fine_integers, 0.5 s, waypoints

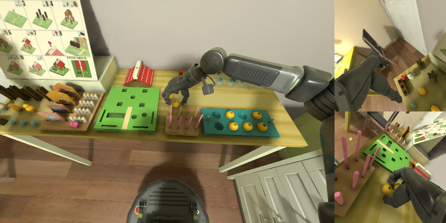R 499 -24 827, 0 0 -100, 8 100 0, 42, tips 15 18 124, 24 75 126, 6 75 125, -10 40 66, -21 39 60. L 417 723 957, 0 0 -100, -8 -100 0, 96, tips 15 12 123, 21 -106 124, 4 -106 125, -13 -107 122, -28 -104 102. Base. Camera 166 4 1235, 57 2 -82, 2 -100 0
49935,-2364,82726,-1267,-31372,-56,4229,1526,1792,12399,2377,7514,12562,606,7528,12528,-961,4011,6584,-2102,3892,5958,41715,72253,95696,-31388,1300,-44,9600,1509,1198,12309,2108,-10567,12423,399,-10622,12529,-1253,-10687,12156,-2814,-10439,10221,0,0,0

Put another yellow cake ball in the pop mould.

49921,-2375,82441,-1264,-31381,-54,2579,1537,2611,12403,2382,6426,12568,605,6495,12531,-1061,4011,6584,-2148,3906,5889,41695,72250,95714,-31383,1299,-55,9600,1509,1198,12309,2108,-10567,12423,399,-10622,12529,-1253,-10687,12156,-2814,-10439,10221,12,21,-2
